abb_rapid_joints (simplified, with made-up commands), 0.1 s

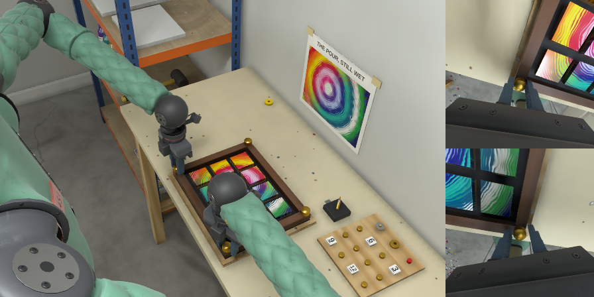R joints 57 36 -88 128 -123 92 70, 490 -30 45, 0 0 -100, 35 -94 0, 35. L joints 62 65 -92 131 62 -77 72, 509 277 48, 0 0 -100, 5 -100 0, 24. Torso joints 781. Base. Camera 144 -589 1029, 37 61 -70, 85 -52 -1
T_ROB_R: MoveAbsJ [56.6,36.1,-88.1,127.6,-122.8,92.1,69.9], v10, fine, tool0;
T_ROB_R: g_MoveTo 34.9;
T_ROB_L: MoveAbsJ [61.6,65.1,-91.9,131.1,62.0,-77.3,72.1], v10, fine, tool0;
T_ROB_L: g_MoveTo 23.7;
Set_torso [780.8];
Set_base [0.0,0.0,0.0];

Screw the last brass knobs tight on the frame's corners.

T_ROB_R: MoveAbsJ [60.4,36.0,-92.0,127.6,-121.3,89.5,47.2], v200, fine, tool0;
T_ROB_L: MoveAbsJ [63.7,65.2,-94.4,131.2,62.4,-76.4,43.9], v100, fine, tool0;
T_ROB_L: g_MoveTo 0.1;
Set_base [-0.1,0.0,0.0];
